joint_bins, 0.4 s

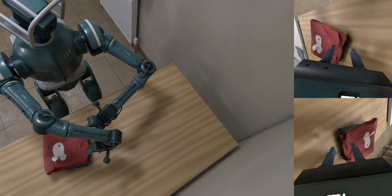R joints 89 -11 -115 45 96 -104 -109, 502 -43 932, -17 -53 -83, -24 -79 56, 50. L joints 71 34 -85 107 94 -62 50, 381 -3 935, -16 -54 -83, 23 80 -56, 50. Torso joints 429. Base. Camera 771 1 2010, -32 30 -90, 54 84 8

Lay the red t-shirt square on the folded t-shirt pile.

150 152 144 167 139 138 141 116 155 120 131 138 128 98 157 115 128 128 128 128
